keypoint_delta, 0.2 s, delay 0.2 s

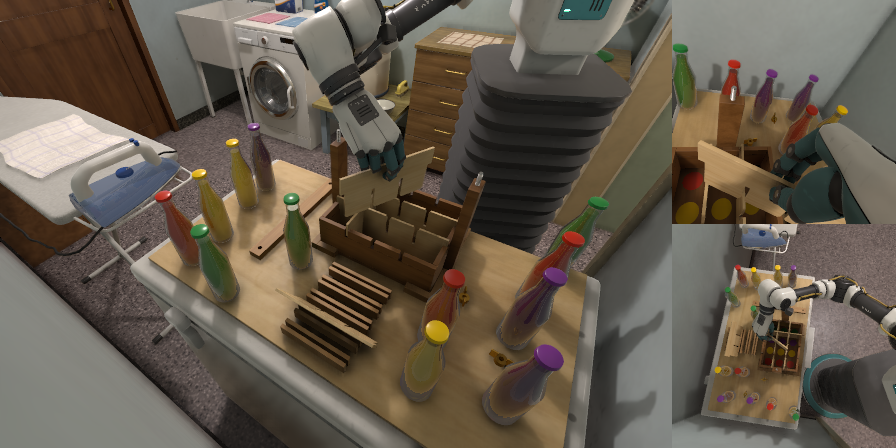R 82 332 475, 25 96 13, 45 0 -89, 0, tips 16 40 124, 25 53 125, 7 54 126, -10 42 56, -22 42 51. Base. Camera 1425, -2 70 71, 100 3 0

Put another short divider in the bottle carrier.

R525513517484500515494499522t506541475i494480490m497477486r500500500l501499501 B500500500
